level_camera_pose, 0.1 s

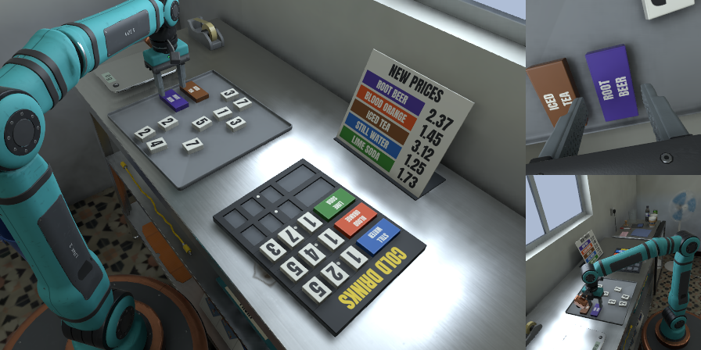R -254 674 1029, 0 100 0, -76 0 -64, 57. Camera 730, 0 70 71, 100 0 0
R436668507500600500424500436057

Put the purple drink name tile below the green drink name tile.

R436674507500600500424500435057
